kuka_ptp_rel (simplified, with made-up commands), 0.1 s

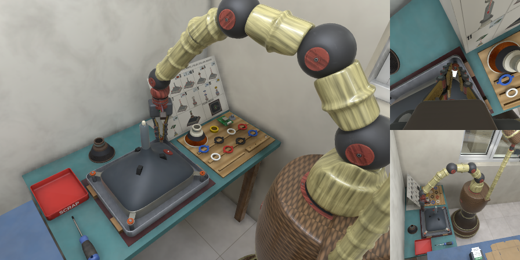R joints 2 42 31 67 1 39 34, 713 -25 70, 1 0 -100, -60 -80 -1, 15. Torso joints 227. Base. Camera 81 609 834, 45 -63 -63, -79 -61 5

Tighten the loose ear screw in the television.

PTP_REL {A1 0.18, A2 -0.02, A3 0.08, A4 0.04, A5 0.21, A6 -0.24, A7 -13.21}
